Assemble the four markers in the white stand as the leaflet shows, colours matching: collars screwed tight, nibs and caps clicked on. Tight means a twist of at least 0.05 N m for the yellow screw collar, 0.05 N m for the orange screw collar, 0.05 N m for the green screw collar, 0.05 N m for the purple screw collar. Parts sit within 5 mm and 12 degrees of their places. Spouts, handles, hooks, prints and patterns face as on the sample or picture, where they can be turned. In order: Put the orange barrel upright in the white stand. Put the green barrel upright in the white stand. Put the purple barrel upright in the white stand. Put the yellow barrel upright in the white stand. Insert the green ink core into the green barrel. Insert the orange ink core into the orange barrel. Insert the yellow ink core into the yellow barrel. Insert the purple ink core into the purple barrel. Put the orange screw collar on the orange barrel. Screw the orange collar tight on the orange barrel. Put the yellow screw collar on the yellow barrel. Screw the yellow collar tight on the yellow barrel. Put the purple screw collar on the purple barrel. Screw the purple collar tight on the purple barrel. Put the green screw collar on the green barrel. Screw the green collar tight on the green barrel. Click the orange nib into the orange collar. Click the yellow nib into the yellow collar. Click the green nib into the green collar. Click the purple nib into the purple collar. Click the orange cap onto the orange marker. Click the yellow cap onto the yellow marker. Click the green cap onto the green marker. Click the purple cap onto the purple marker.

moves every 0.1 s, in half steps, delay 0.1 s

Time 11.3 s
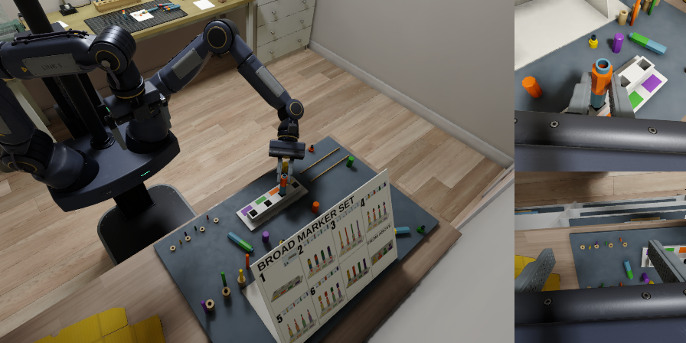C551 R431636389500600500577500563110e353588391 L522690393490551414401500512019e473615476

L496504499
L496502501
L498504501
L498506501
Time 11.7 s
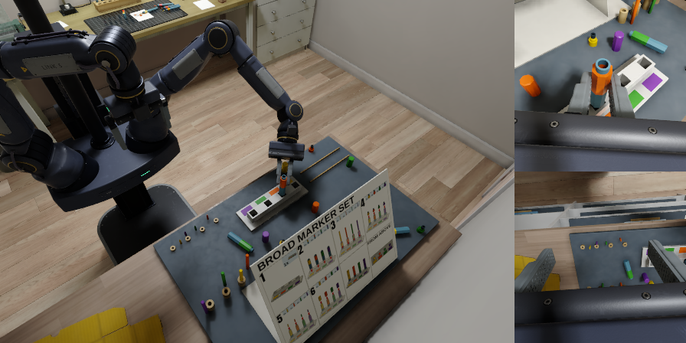C551 R431636389500600500577500563110e353588391 L522692393490551414401500512019e474616476

L498506499
L496508501
L496510501
L496508501
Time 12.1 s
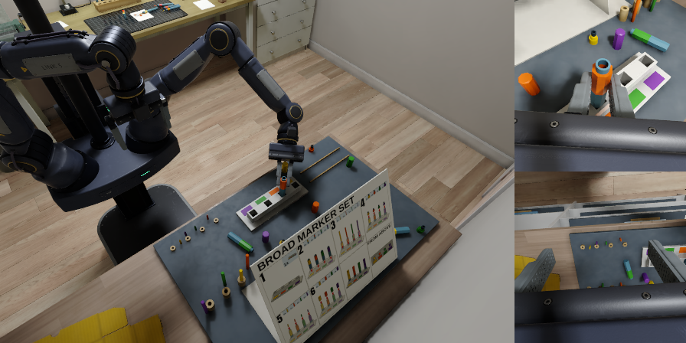C551 R431636389500600500577500563110e353588391 L522694392490550414401500511019e474617476

L496508501
L496508501
L496508501
L496508501
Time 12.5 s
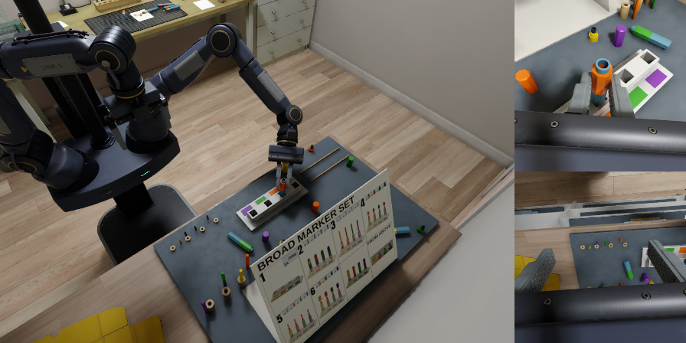C551 R431636389500600500577500563110e353588391 L522696392490550414401500511019e475618476

L496508501
L496508501
L496508501
L496508501
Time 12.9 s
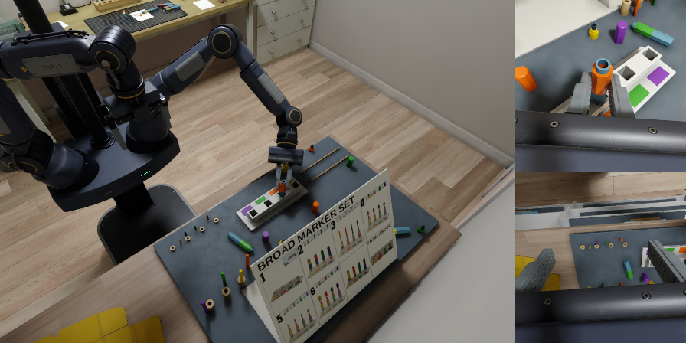C551 R431636389500600500577500563110e353588391 L522698392490550414401500511019e476619476

L496508501
hold
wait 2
L498498501500500500500
hold
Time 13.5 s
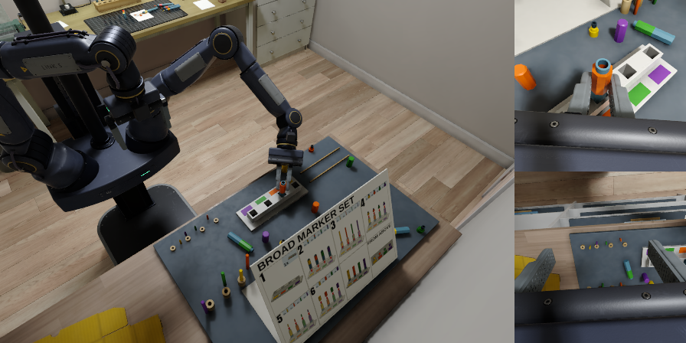C551 R431636389500600500577500563110e353588391 L522699392490550414401500511019e476620476

hold
hold
L498498501500500500512
hold
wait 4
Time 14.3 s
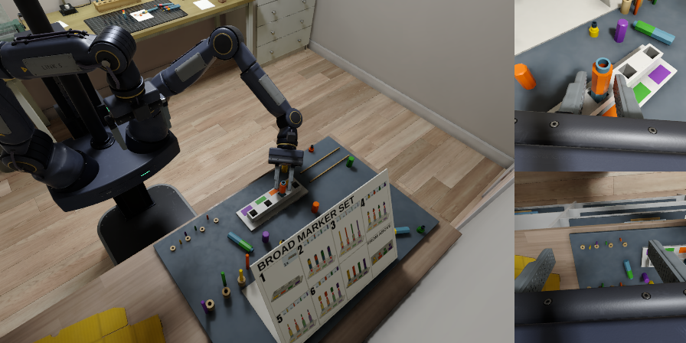C551 R431636389500600500577500563110e353588391 L522699392490550414401500511031e477620476

L496488499
L496468499
L495444504502504499500
L495418510506510498500
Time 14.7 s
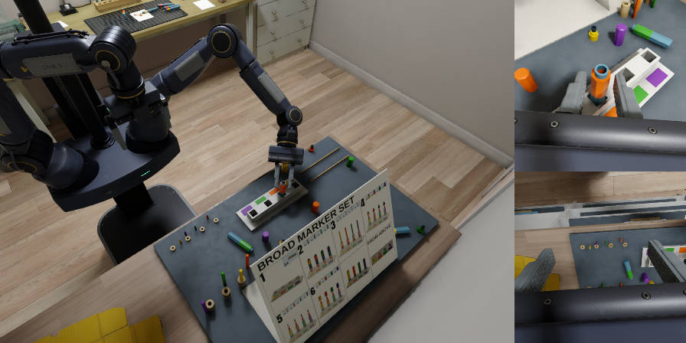C551 R431636389500600500577500563110e353588391 L522695392490550414401500512031e475618476

L491416519510524497500
L487442539519544494500
L483474557527560492500
L481490564528566488500
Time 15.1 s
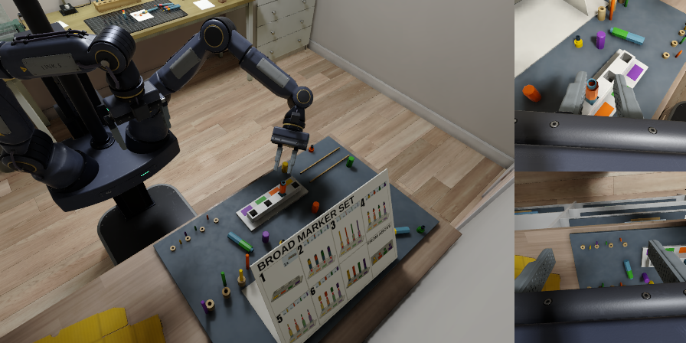C551 R431636389500600500577500563110e353588391 L520681400469561428408500540031e472614473

L482492566527570484500
L485488569524572481500
L487488568523570479500
L489490568518568476500
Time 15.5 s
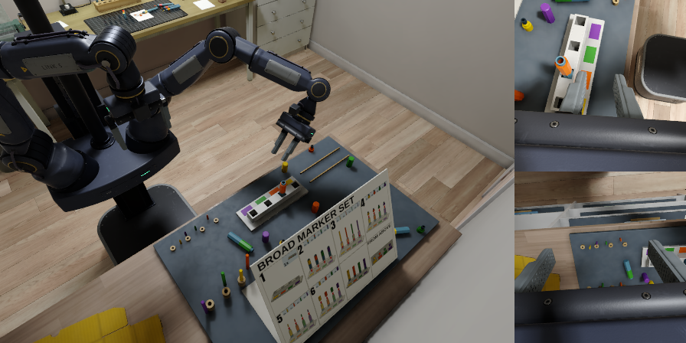C551 R431636389500600500577500563110e353588391 L518679414450577460438500578031e475618467

L491488567515572473500
L494488566512570471500
L496486564510570470500
L498486563506570469500
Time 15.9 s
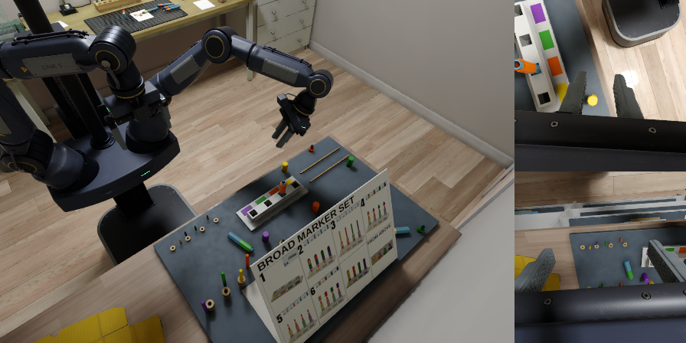C551 R431636389500600500577500563110e353588391 L517676428456589492484500599031e472614465

L500486563501568468500
L498486559497568470500
L498484559494570471500
L500484556490570472500
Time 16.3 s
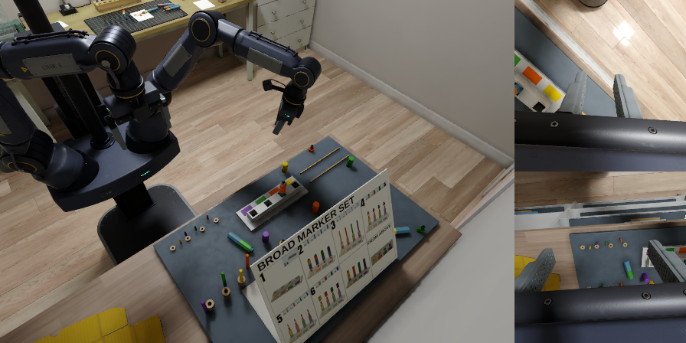C551 R431636389500600500577500563110e353588391 L517674439474596507527500596031e465606469

L501484554486568473500
L500486550484564475500
L500494542484556480500
L497514526488536487500
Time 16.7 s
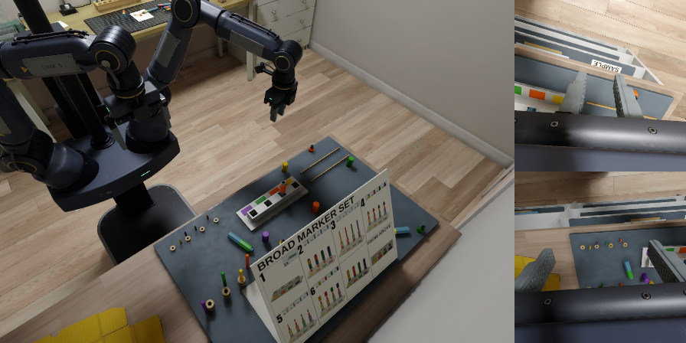C551 R431635389500600500577500563110e353588391 L518672451497600502572500570031e450596481

L497524511494518493500
L497518505
L498504501500502500500
hold
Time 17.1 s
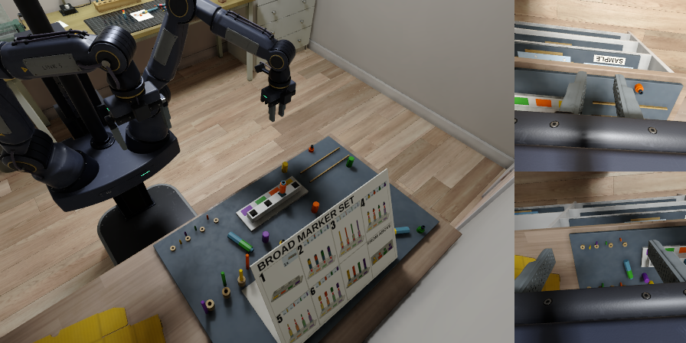C551 R431636389500600500577500563110e354588391 L518676453500600500577500563031e448595483

hold
L492502481500516500500
L488508458500534500500
R498500499 L483516434500552500500
L478518419500564500500
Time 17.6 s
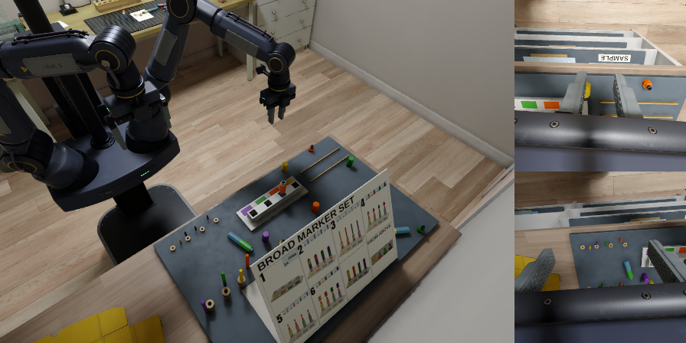C551 R431636389500600500577500563110e353588391 L517677447500600500586500550031e450596481

L476522409500574500500
L476522409499574498500e532518480
L474522405500576500500e537522477
L474522405500576500500
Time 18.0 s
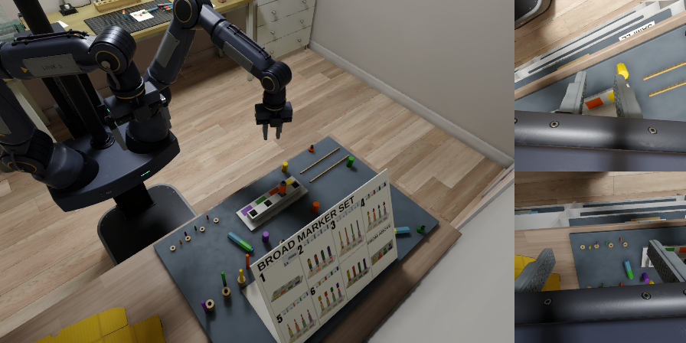C551 R431636388500600500577500563110e354588391 L512682428500600500600500500031e457600476

L476522405498576501500
L477522407498574501500
R496498501 L477522407499576498500
L475522407499576498500
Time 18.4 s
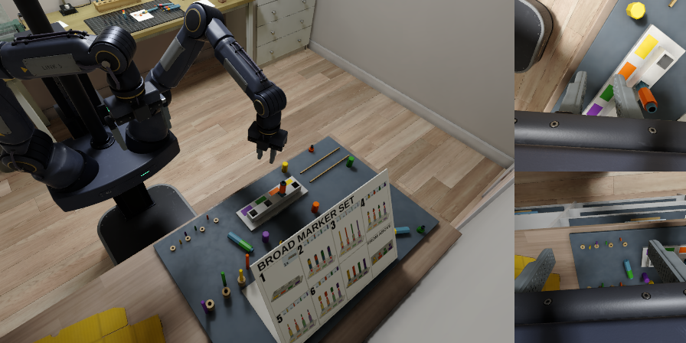C551 R431636388500600500577500563110e354588391 L508687409499600500585501448031e464605468

L474522405500576500500
L477520409500574500500
L477522407498576501500
L475522407498576499500
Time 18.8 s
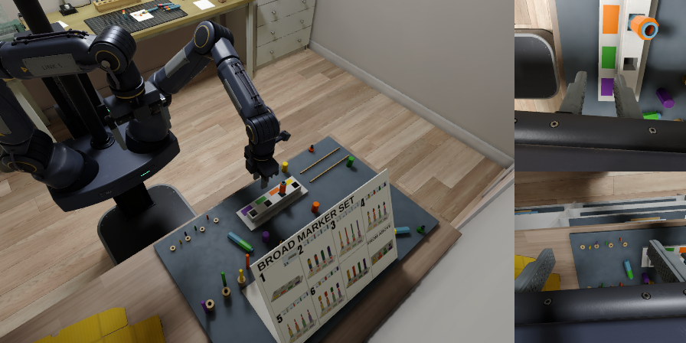C551 R431636388500600500577500563110e353588391 L503692389499600500544501410031e471614455

L475522407499576498500
L475520407499574498500
L474522405500576500500
L477522409500574500500
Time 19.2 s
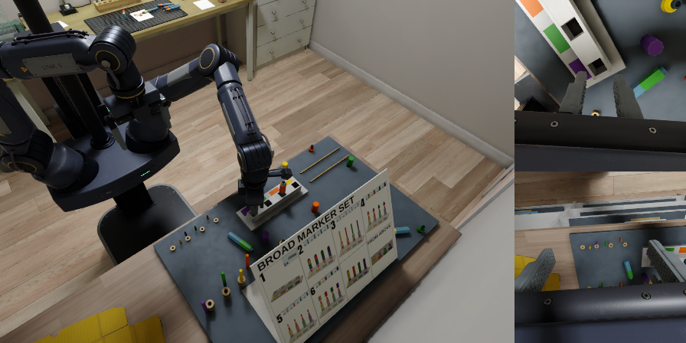C551 R431636388500600500577500563110e353588391 L498697369500600500491500400031e473624440

L479526412500572500500
L479530423498564501500
L485532450498542499500
L493532477499520498500e502534479
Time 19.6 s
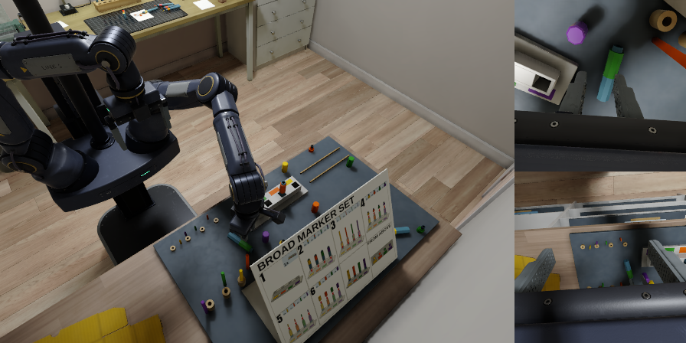C551 R431636388500600500577500563110e353588391 L494703352499600501445500416031e471635425

L498522494499508498500e506522492
hold
hold
hold
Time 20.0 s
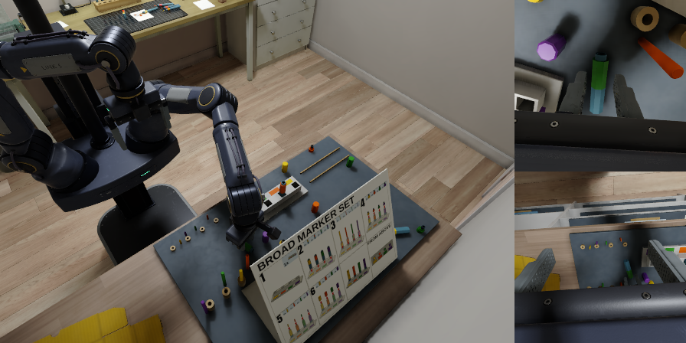C551 R431636388500600500577500563110e353588391 L494707350500600500440500420031e472637425

hold
hold
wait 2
L499518502
L499536502
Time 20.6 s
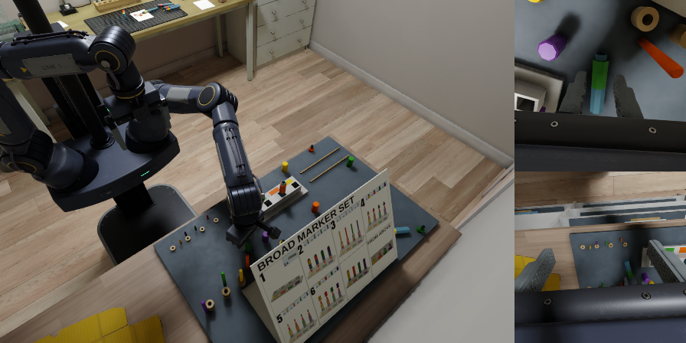C551 R431636388500600500577500563110e353588391 L494708350500600500440500420031e472637425

L499542502
L498530501
L498516501
L498504501
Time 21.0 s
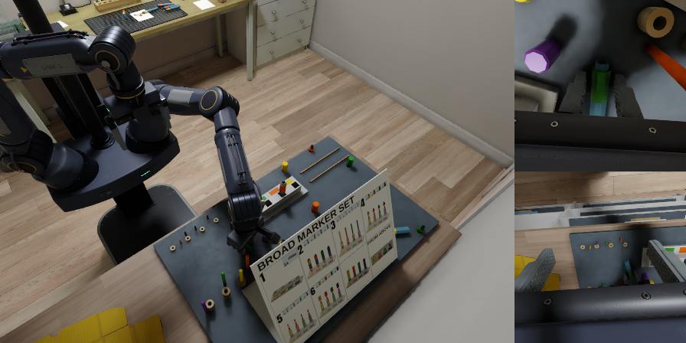C551 R431636388500600500577500563110e353588391 L494715350500600500440500420031e473640424

hold
L498498501500500500497
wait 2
L496498501500500500497
L498498501500500500497
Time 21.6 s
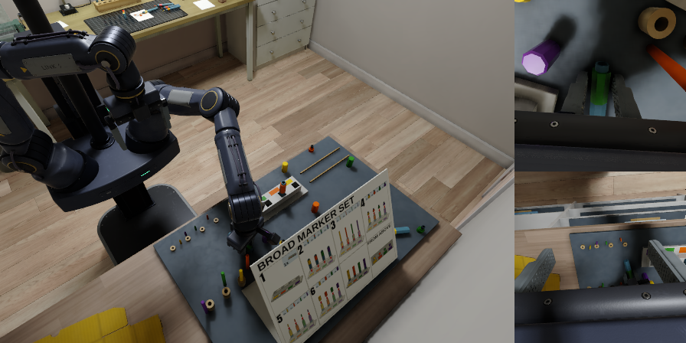C551 R431636388500600500577500563110e353588391 L494715350500600500440500420027e473640424

L498498501500500500497
L498498501500500500497
L496498501500500500497
L498498501500500500497
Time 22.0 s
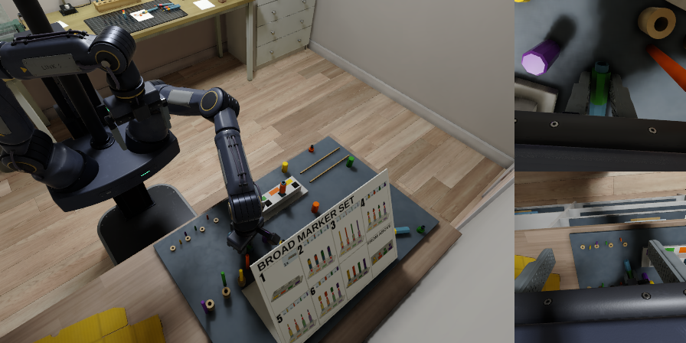C551 R431636388500600500577500563110e353588391 L494715350500600500440500420021e473640424

L499498502500500500497
L499498502500500500497
hold
L498498501499500498497
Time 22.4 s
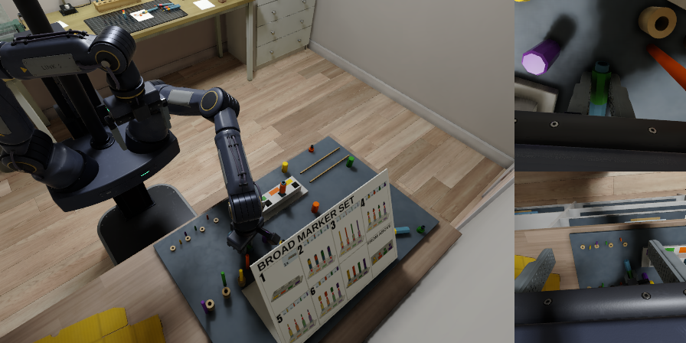C551 R431636388500600500577500563110e353588391 L494715350500600500440500420019e473640424

hold
hold
L499476502498498499500
L501454504494496495500
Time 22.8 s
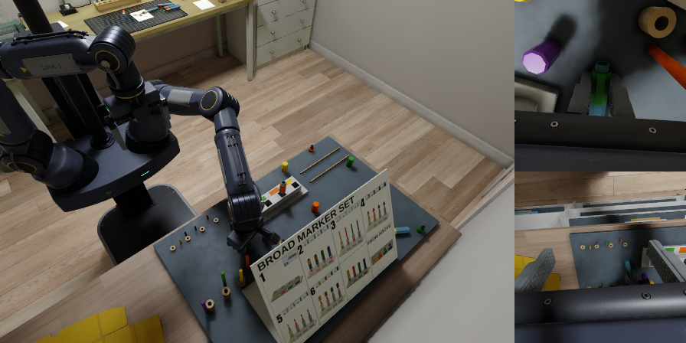C551 R431636388500600500577500563110e353588391 L494714350500600500441500419019e473639425

L510444514486492481500
L518448526478488467500
L523448535473484456500
L521452538474482453500
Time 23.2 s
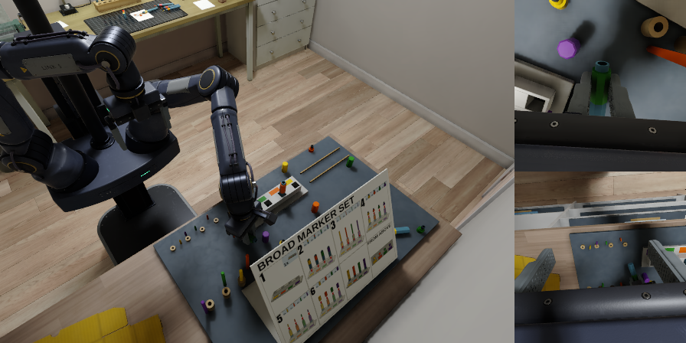C551 R431636389500600500577500563110e353588391 L497703355522597487447500415019e472624437

L521454538476482453500
L521454538476482455500e461438538
L522452539478482452500
L523450541479482450500
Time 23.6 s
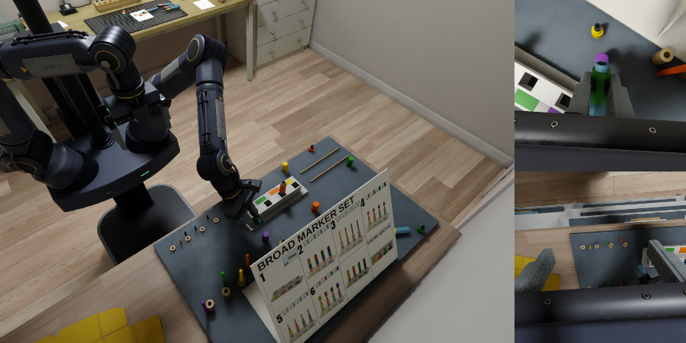C551 R431636388500600500577500563110e354588391 L503694363555580476459500409019e463609446

L520448540481482449500
L520448540482482451500
L521446542483482449500
L521446544484482446500
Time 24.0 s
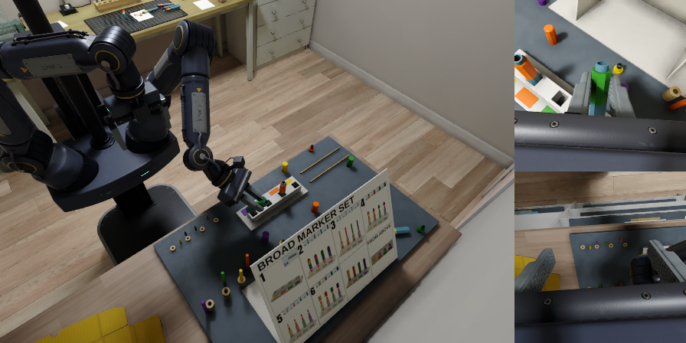C551 R431636388500600500577500563110e354588391 L507683371582552475471500404019e456603447

L519448542486482446500e500506479
L517454543489482447500
L514476542490484451500
L511502536491486457500
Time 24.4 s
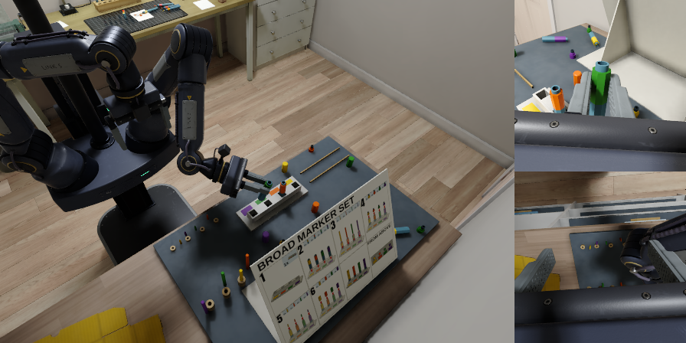C551 R431636388500600500577500563110e354588391 L511675380597516483483500402019e457606441

L505530526495490470500
L503548516499494482500
L500550508500496492500
L499540502499498496500
